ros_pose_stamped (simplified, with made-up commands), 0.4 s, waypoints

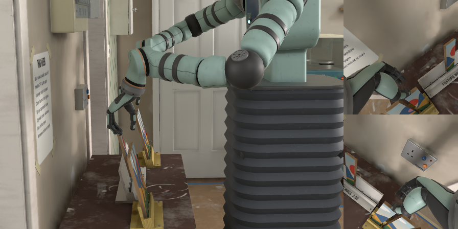R 465 -210 233, -25 24 -94, 97 -1 -26, 23, tips 12 22 104, 18 57 105, 3 57 106. L 465 213 234, -25 -24 -94, -97 0 26, 22, tips 13 -22 105, 18 -57 105, 4 -57 106. Base. Camera 387 1573 531, -4 -98 -19, -100 4 0
right_pose: {position: {x: 0.4650, y: -0.2101, z: 0.2331}, orientation: {x: -0.709, y: -0.683, z: 0.006, w: 0.175}}
right_gripper: {position: 0.0225}
right_thumb: {thumb_x: 0.0125, thumb_y: 0.0219, thumb_z: 0.1042}
right_index: {index_x: 0.0177, index_y: 0.0569, index_z: 0.1052}
right_middle: {middle_x: 0.0035, middle_y: 0.0571, middle_z: 0.1055}
left_pose: {position: {x: 0.4651, y: 0.2125, z: 0.2342}, orientation: {x: 0.706, y: -0.685, z: -0.006, w: 0.176}}
left_gripper: {position: 0.0225}
left_thumb: {thumb_x: 0.0125, thumb_y: -0.0220, thumb_z: 0.1045}
left_index: {index_x: 0.0177, index_y: -0.0569, index_z: 0.1052}
left_middle: {middle_x: 0.0035, middle_y: -0.0573, middle_z: 0.1055}
base: {forward: 0.0000, left: 0.0000, turn_left: 0.000}

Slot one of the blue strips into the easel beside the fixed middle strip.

right_pose: {position: {x: 0.4430, y: -0.2090, z: 0.1579}, orientation: {x: -0.709, y: -0.683, z: 0.006, w: 0.175}}
right_gripper: {position: 0.0227}
right_thumb: {thumb_x: 0.0122, thumb_y: 0.0216, thumb_z: 0.1045}
right_index: {index_x: 0.0177, index_y: 0.0571, index_z: 0.1053}
right_middle: {middle_x: 0.0035, middle_y: 0.0571, middle_z: 0.1056}
left_pose: {position: {x: 0.4423, y: 0.2128, z: 0.1581}, orientation: {x: 0.707, y: -0.685, z: -0.006, w: 0.176}}
left_gripper: {position: 0.0226}
left_thumb: {thumb_x: 0.0123, thumb_y: -0.0218, thumb_z: 0.1046}
left_index: {index_x: 0.0177, index_y: -0.0571, index_z: 0.1053}
left_middle: {middle_x: 0.0035, middle_y: -0.0572, middle_z: 0.1055}
base: {forward: -0.0002, left: 0.0000, turn_left: 0.000}
